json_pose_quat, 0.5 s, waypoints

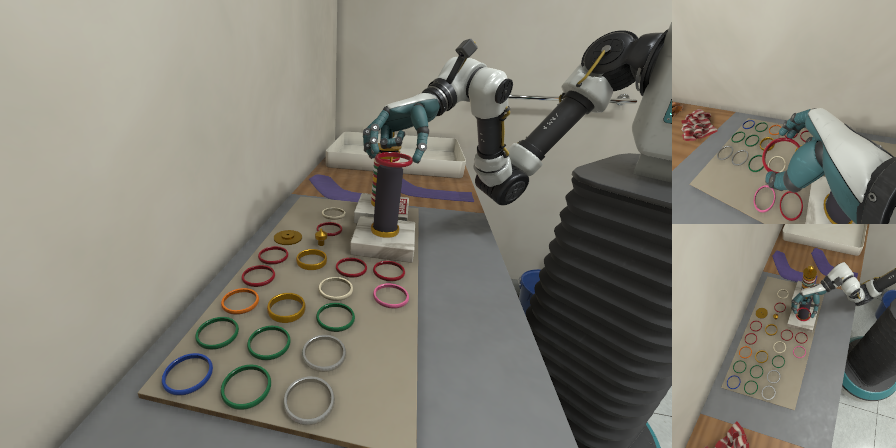R 559 -273 275, 53 46 -72, 73 -68 10, 62, tips 16 7 124, 24 82 125, 6 86 125, -10 41 63, -22 39 56. Base. Camera 982 186 438, -49 -75 -45, -84 54 2
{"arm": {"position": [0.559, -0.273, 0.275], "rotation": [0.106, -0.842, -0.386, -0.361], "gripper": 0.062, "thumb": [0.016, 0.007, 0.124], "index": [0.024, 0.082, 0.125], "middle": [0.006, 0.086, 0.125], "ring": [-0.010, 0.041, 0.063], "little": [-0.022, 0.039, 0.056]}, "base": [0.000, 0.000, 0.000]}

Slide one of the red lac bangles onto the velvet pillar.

{"arm": {"position": [0.485, -0.359, 0.273], "rotation": [0.050, -0.893, -0.252, -0.370], "gripper": 0.047, "thumb": [0.015, 0.010, 0.124], "middle": [0.006, 0.083, 0.125], "ring": [-0.010, 0.041, 0.062], "little": [-0.021, 0.039, 0.056]}}
